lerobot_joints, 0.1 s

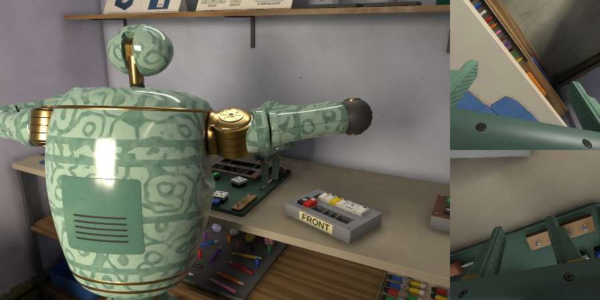R joints 123 74 -116 132 118 -97 25, 396 -316 98, -1 0 -100, -88 48 0, 50. L joints 83 74 -65 120 128 -120 108, 438 351 126, -1 0 -100, -37 93 0, 110. Torso joints 213. Base. Camera -815 -396 595, 93 18 -31, 18 -98 -2
{"right_j1.pos": 122.9, "right_j2.pos": 74.2, "right_j3.pos": -116.1, "right_j4.pos": 131.5, "right_j5.pos": 118.3, "right_j6.pos": -97.4, "right_j7.pos": 24.5, "right_grip.pos": 46, "left_j1.pos": 83.3, "left_j2.pos": 73.8, "left_j3.pos": -65.5, "left_j4.pos": 120.5, "left_j5.pos": 128.4, "left_j6.pos": -119.6, "left_j7.pos": 107.8, "left_grip.pos": 100, "t1.pos": 212.5, "forward.pos": 0.0, "left.pos": 0.0, "turn_left.pos": 0.0}

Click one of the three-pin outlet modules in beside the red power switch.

{"right_j1.pos": 122.1, "right_j2.pos": 61.6, "right_j3.pos": -114.9, "right_j4.pos": 131.9, "right_j5.pos": 118.1, "right_j6.pos": -92.8, "right_j7.pos": 28.7, "right_grip.pos": 46, "left_j1.pos": 83.4, "left_j2.pos": 73.9, "left_j3.pos": -65.4, "left_j4.pos": 120.6, "left_j5.pos": 128.5, "left_j6.pos": -119.6, "left_j7.pos": 107.8, "left_grip.pos": 100, "t1.pos": 212.0, "forward.pos": 0.0, "left.pos": 0.0, "turn_left.pos": 0.0}
